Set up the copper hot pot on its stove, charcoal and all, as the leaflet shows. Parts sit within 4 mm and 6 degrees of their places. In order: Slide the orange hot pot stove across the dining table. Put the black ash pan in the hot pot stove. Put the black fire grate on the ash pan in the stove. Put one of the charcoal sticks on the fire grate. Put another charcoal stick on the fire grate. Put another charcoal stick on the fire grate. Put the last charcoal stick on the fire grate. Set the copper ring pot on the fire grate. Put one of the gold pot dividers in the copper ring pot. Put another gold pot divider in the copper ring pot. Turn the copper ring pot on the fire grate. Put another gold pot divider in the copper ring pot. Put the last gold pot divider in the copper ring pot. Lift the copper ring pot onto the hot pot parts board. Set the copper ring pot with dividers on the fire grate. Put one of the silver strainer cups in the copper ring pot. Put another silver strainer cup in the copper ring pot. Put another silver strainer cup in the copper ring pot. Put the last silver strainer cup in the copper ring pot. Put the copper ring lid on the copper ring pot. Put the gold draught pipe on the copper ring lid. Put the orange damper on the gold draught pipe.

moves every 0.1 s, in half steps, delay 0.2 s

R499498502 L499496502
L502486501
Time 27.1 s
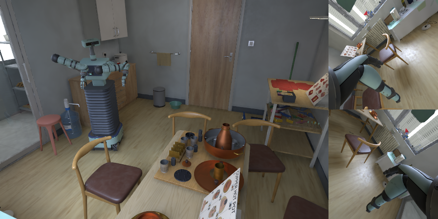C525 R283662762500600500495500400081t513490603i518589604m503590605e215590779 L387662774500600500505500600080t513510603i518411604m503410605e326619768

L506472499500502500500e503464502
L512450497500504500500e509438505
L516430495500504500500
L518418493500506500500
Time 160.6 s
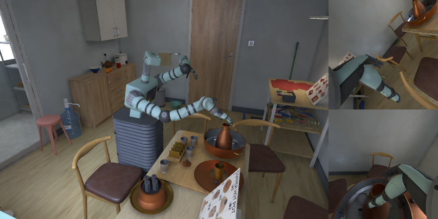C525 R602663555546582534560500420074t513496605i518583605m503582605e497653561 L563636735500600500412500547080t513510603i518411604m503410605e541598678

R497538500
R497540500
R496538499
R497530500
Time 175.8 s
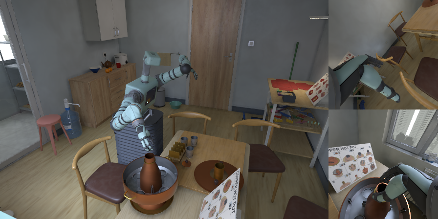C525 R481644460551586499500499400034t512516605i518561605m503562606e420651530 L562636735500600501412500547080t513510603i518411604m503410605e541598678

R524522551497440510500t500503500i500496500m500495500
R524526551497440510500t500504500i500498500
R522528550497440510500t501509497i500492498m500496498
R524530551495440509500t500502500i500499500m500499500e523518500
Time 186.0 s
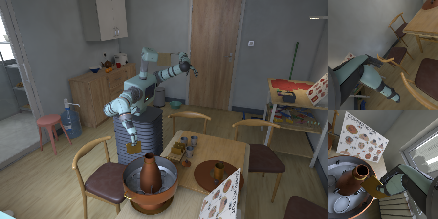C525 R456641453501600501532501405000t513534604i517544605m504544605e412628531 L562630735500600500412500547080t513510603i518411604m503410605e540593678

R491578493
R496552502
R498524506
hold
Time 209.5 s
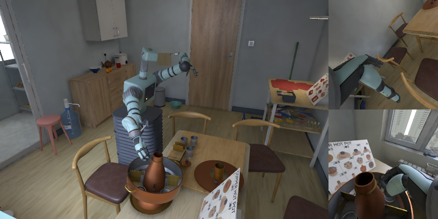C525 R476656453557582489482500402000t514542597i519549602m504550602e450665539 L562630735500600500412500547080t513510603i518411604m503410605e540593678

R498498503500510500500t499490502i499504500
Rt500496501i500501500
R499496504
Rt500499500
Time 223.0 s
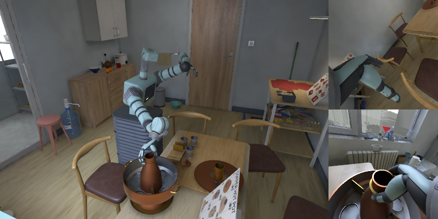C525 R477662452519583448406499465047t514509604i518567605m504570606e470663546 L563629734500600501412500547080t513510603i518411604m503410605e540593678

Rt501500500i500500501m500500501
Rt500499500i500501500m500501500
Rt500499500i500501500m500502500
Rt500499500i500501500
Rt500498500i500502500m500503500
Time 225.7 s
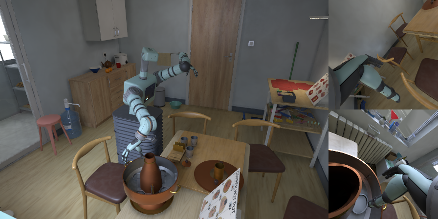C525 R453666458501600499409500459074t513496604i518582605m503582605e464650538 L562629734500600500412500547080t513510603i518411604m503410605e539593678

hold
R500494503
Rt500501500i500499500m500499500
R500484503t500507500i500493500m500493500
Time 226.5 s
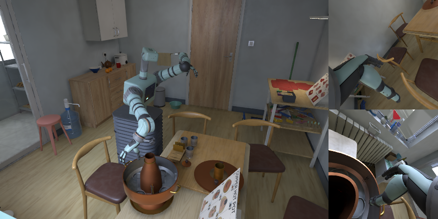C525 R453662458500600500409500459056t513505604i518573605m503574605e464646537 L562629734500600500412500547080t513510603i518411604m503410605e539593678

R538494555500486500500t500511500i500488500m500488500e535548533
R552514570500482500500t500510500i500489500m500489500
R558522578502482501500t500508500i500495500m500496500
R560528582502482501500t500503500i500496500m500496500
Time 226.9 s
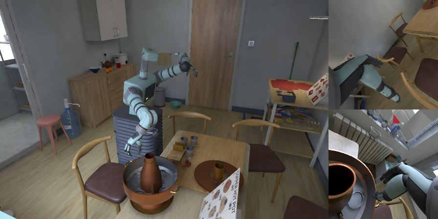C525 R461659469500600499413500450025t513520604i518557605m503557605e472654544 L562629735500600500412500547080t513510603i518411604m503410605e539593678

R560528582502482501500t500499500i500499500m501500500
R559528584503480500500t501510497i500492498m500496499
R560528582503480500500t500502500i500499500m500499500e530548569
R562528581502482501500t501510497i499494498m500497499e524544570
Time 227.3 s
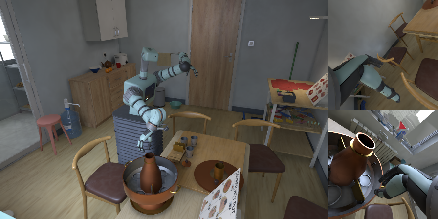C525 R473664484500600499420499439019t513523604i518554605m504555605e482667559 L563630735500600500412500547080t513510603i518411604m503410605e539593678

R562530581502482501500t502517494i499489496m500494498e522538573
R560528582503480500500t499497501i500503501m500501501
R560528582503480500500
R560528582503480500500
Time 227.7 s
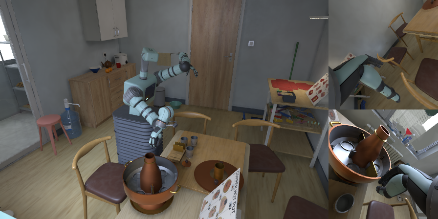C525 R487671502500600499430499428000t514536601i517545603m503550604e486677575 L563630735500600500412500547080t513510603i518411604m503410605e539593678

R560530579503480500500e503526571
R560530579501480498500e492528559
R560528579500482500500e484528551
R560528579502482501500e481524544
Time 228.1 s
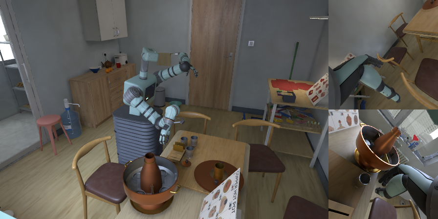C525 R500678519500600499442499418015t512526604i518553606m503554605e486683591 L563630735500600500412500547080t513510603i518411604m503410605e539593678

R562530581503480500500e482522539
R555534573503480500500e481522531
R545540560503484500500e478522521
R529542540501490498500e475520509
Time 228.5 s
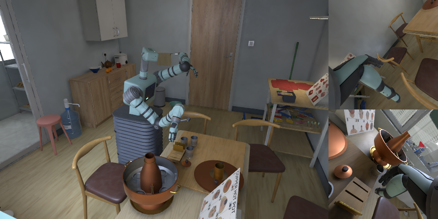C525 R515686538499600499457499410016t512526604i518553606m503554606e482688599 L563630735500600500412500547080t513510603i518411604m503410605e539593678

R514540521e476518499
R504528508e485512493
hold
R497500500
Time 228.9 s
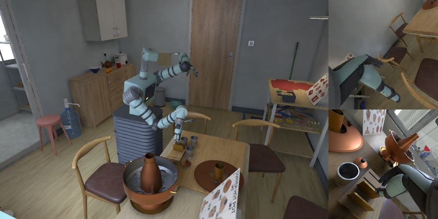C525 R520694544500600499461499408016t512526604i518553606m503554606e477692600 L563630735500600500412500547080t513510603i518411604m503410605e539593678

hold
R497498500
hold
hold
R498500496
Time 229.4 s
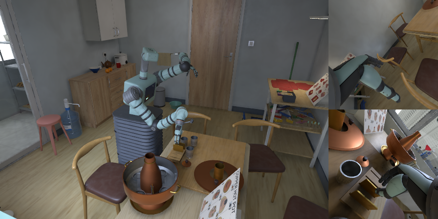C525 R520694544500600499461499408016t512526604i518553606m503554606e477692600 L563630735500600500412500547080t513510603i518411604m503410605e539593678

R498502493
hold
hold
hold
R497508500501498498500
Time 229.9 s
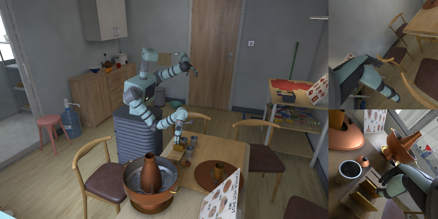C525 R519695543500600499461499408016t512526604i518553606m503554606e477693599 L563630735500600500412500547080t513510603i518411604m503410605e539593678

R497518498e484508488
R497524498e481510482
R497528500e479512481
R497524500e482510484
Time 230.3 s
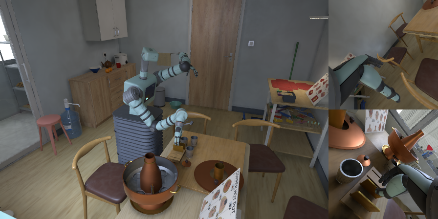C525 R519700543500600500461500408016t512526604i518553606m503554606e474694597 L563630735500600500412500547080t513510603i518411604m503410605e539593678

R497516500e489506489
hold
R497500500
hold
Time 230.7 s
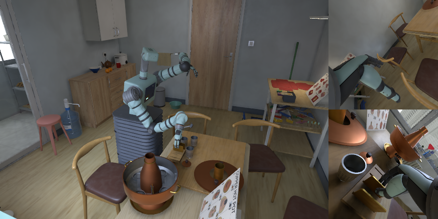C525 R519703543500600500461500408016t512526604i518553606m503554606e471696595 L563630735500600500412500547080t513510603i518411604m503410605e539593678

hold
Rt500503500i500496500m500497500
Rt500505500i500494500m500494500
Rt500505500i500494500
Rt500505500i500494500m500494500
Rt500504500i500494500m500494500
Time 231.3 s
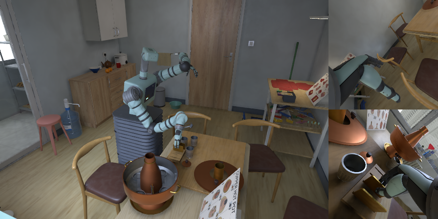C525 R519703543500600500461500408007t512529604i518549606m503549606e470696595 L563630735500600500412500547080t513510603i518411604m503410605e539593678

Rt500504500i500494499m500494499
Rt500502500i500496499m500498499
Rt501506498i500495498m500499499
Rt502512495i499493497m500498498
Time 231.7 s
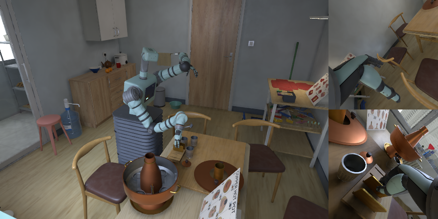C525 R519703543500600500461500408000t512531605i518544606m503544606e470696595 L563630735500600500412500547080t513510603i518411604m503410605e539593678

Rt502515494i499491496m501496498
hold
R499492502i499490496
R499476502m500495498
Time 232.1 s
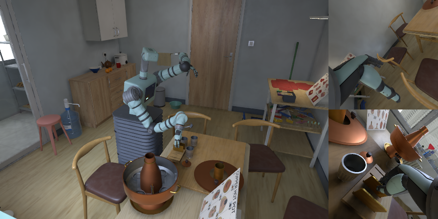C525 R519703543500600500461500408000t513533604i518544606m504544605e470696595 L563630735500600500412500547080t513510603i518411604m503410605e539593678

R498454499e524484496
R498426499e542472505
R498406499e561458519
R498402496500498500500e565450517
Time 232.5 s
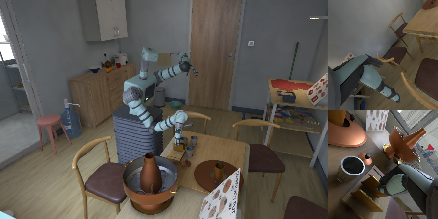C525 R519694543501600500461500408000t513533604i518543606m504544605e476693596 L563630735500600500412500547080t513510603i518411604m503410605e539593678

R495408486e557450501
R489426461499492502500
R485446435499488502500
R481460414500484500500e506476431
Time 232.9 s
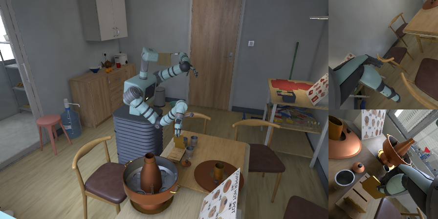C525 R519675539500600500464500407000t513533604i518543606m504544605e487683596 L563630735500600500412500547080t513510603i518411604m503410605e539593678

R479466403500482500500e497476422
R479468400498482499500
R478468402498482499500
R478468402498480499500
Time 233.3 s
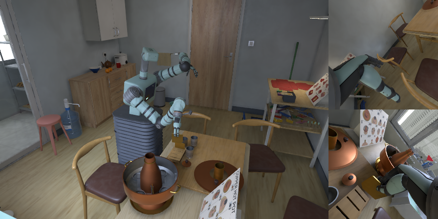C525 R515668518500600501476501403000t513533604i518543606m504544605e487677579 L563630735500600500412500547080t513510603i518411604m503410605e539593678

R476468400498480499500
R476466400498482499500
R479466400497482498500
R479468400497482498500
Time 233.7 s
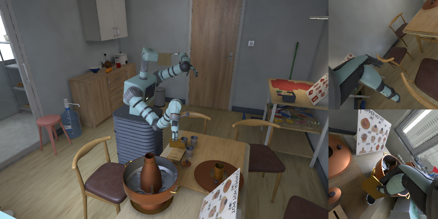C525 R511662499499600501489501401000t513533604i518543606m504544605e481670560 L563630735500600500412500547080t513510603i518411604m503410605e539593678

R478468402498480499500
R479468403498480499500
R479468403498482496500
R479474413498484496500
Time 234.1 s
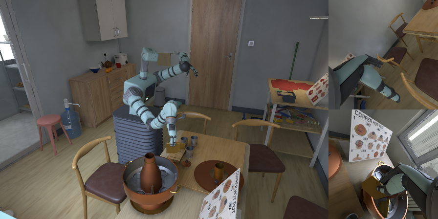C525 R506655474498600501505501400000t513533604i518543606m504544605e472656544 L562630735500600500412500547080t513510603i518411604m503410605e539593678

R482486425497484498500
R486514449
R491538473497496498500
R496544489
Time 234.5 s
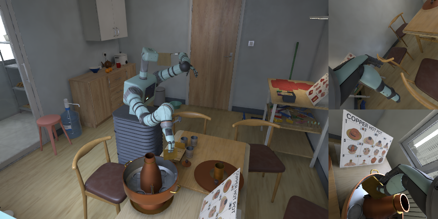C525 R503653458499600501515501401000t513533604i518543606m504544605e464643536 L562629735500600500412500547080t513510603i518411604m503410605e539593678

R497540500
R499522504
hold
hold
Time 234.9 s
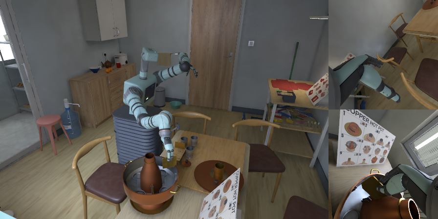C525 R502663456500600500516500401000t513533604i518543606m504544605e462648536 L562629734500600500412500547080t513510603i518411604m503410605e539593678

hold
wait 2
R499494507
hold
hold
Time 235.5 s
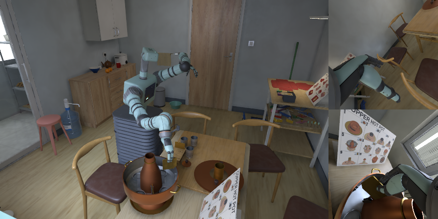C525 R502663456500600500516500401000t513533604i518543606m504544605e462648536 L562629734500600500412500547080t513510603i518411604m503410605e539593678

hold
R496502505492500501500
R497510508486500502500
R497522508489502501500
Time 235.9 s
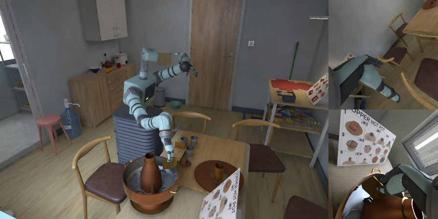C525 R502663456500600499516499401000t513533604i518543606m504544605e461650537 L562629735500600500412500547080t513510603i518411604m503410605e539593678

R496530505494502501500
R498536503497500500500
R498538503
R499538504
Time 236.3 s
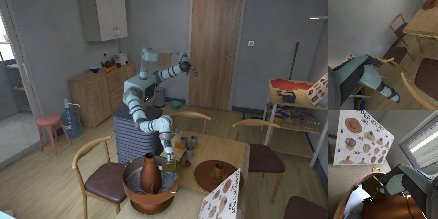C525 R502669456499600492515492401000t513533604i518543606m504544605e459658538 L562629735500600500412500547080t513510603i518411604m503410605e539593678

R499538504
R499538504
R498536503
R498526503
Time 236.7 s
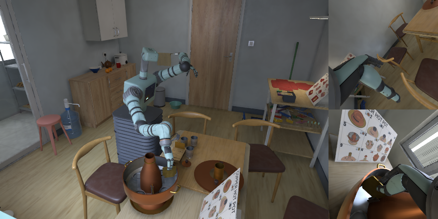C525 R502680457499600492515492401000t513533604i518543606m504544605e457662539 L562629735500600500412500547080t513510603i518411604m503410605e539593678

R498516503
R499506504
hold
hold
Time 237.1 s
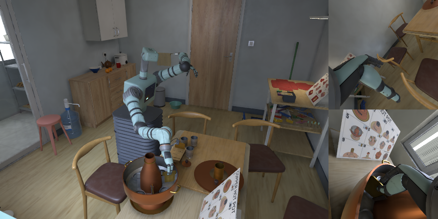C525 R502685456499600492515492401000t513533604i518543606m504544605e456664540 L562629734500600500412500547080t513510603i518411604m503410605e539593678

Rt501510496i499493497m500496498
Rt500503499i500498499m500499499
Rt500499500i500501500m500501500
Rt500499500i500501500m500501500
R499498502t500498500i500501500m500502500
Rt500498500i500502500m500502500
Rt500494500i500507500m500506500
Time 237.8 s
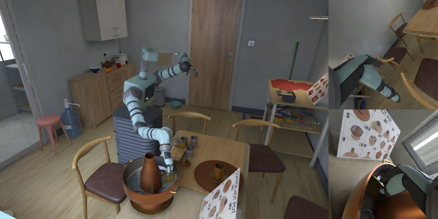C525 R502685456499600492515492401003t512531604i518546606m503547606e456664540 L562630735500600500412500547080t513510603i518411604m503410605e539593678

Rt501493500i500508500m500507500
Rt501496500
hold
hold
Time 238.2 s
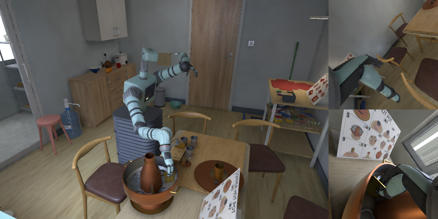C525 R502685456499600492515492401015t513525604i518553606m503553606e456664540 L562630735500600500412500547080t513510603i518411604m503410605e539593678

hold
R499492504
R499474504
R499450504
R501428506
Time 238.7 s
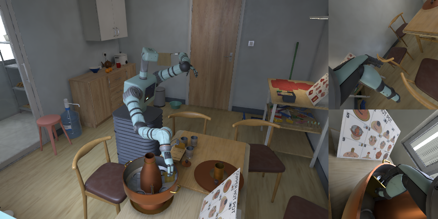C525 R502682457499600492515492401016t513525604i518554606m503554606e456664540 L562629735500600500412500547080t513510603i518411604m503410605e539593678

R500420510500496500500e509470489
R502440527500482500500e496492495
R506470545500466500500
R509494560502454501500
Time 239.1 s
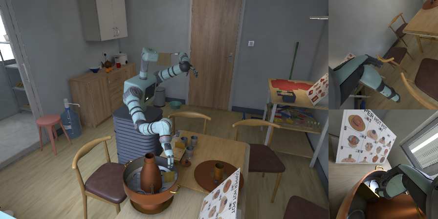C525 R503669459500600492521492403016t513525604i518554606m503554606e457660538 L563630735500600500412500547080t513510603i518411604m503410605e539593678

R512508573503444500500
R516514578503440500500
R516516578504440501500
R514514577504440501500
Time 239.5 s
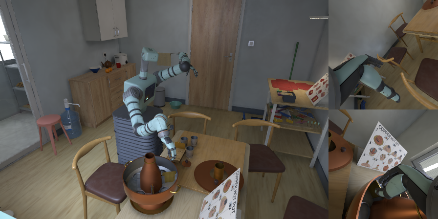C525 R506670474503600492557492418016t513525604i518554606m503554606e453670542 L562629735500600500412500547080t513510603i518411604m503410605e539593678

R514514579503440502500
R514514579503440502500
R516516578504440501500
R514516577504440501500
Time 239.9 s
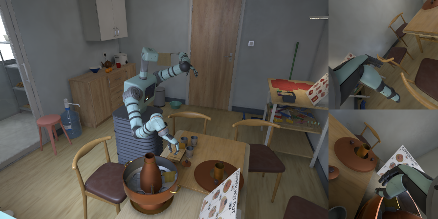C525 R509674491503600495587495451016t513525604i518554606m503554606e450677546 L562630735500600500412500547080t513510603i518411604m503410605e539593678

R516516578503440502500
R516514578503440502500
R514514579504440501500e504508508
R514514579504440501500e507506508
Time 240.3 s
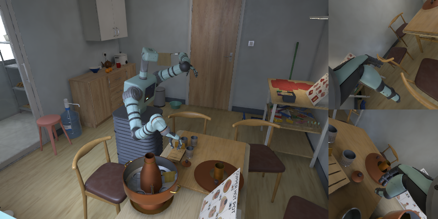C525 R513678509503600498600497500016t513525604i518554606m503554606e448680548 L562630735500600500412500547080t513510603i518411604m503410605e539593678

R516514578502440501500e506502505
R516516578502440501500e508500503
R517516579503440502500e510498500
R516514578502440504500e513496500
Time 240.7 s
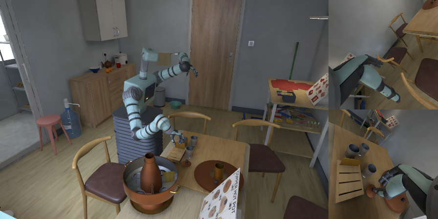C525 R517682526502600499590498543016t513525604i518554606m503554606e449681549 L562630735500600500412500547080t513510603i518411604m503410605e539593678

R514514579500440503500e514494498
R514514579502440501500e511486493
R516516578502440501500e513484493
R513522568502446501500e516488495
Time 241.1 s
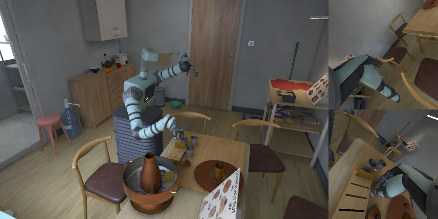C525 R520685541500600499566500575016t513525604i518554606m503554606e451679548 L563630735500600500412500547080t513510603i518411604m503410605e539593678

R510530556502456501500e516496502
R506534535502474501500
R501532516
R498520506
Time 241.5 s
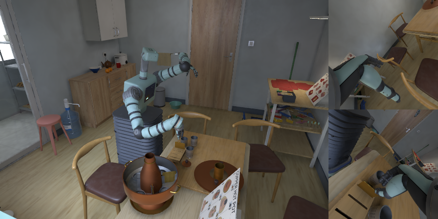C525 R522692552499600499539501592016t513525604i518554606m503554606e453678549 L563630735500600500412500547080t513510603i518411604m503410605e539593678

hold
hold
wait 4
R498496499
hold
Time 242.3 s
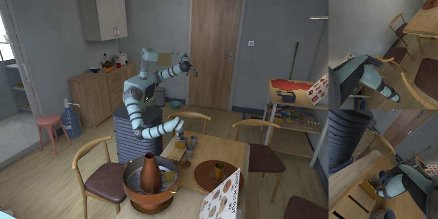C525 R522695553499600500539500592016t513525604i518554606m503554606e453680550 L563630735500600500412500547080t513510603i518411604m503410605e539593678

hold
R499498502
hold
R497506500
R497516500
R499524502
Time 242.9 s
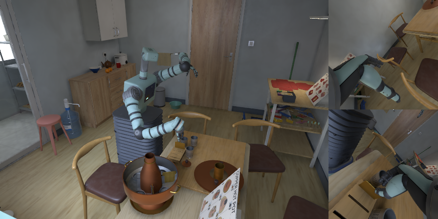C525 R522695553499600500539500592016t513525604i518554606m503554606e453680550 L563630735500600500412500547080t513510603i518411604m503410605e539593678

R499528502
R497522500
R497516500
R499508502e507510513
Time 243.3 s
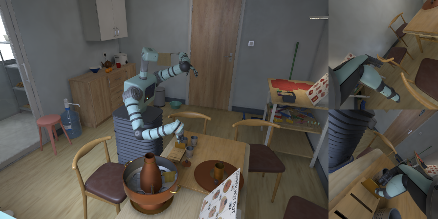C525 R522702552499600500539500592016t513525604i518554606m503554606e453683553 L563630735500600500412500547080t513510603i518411604m503410605e539593678

hold
hold
hold
Rt500502500i500495499m500496499
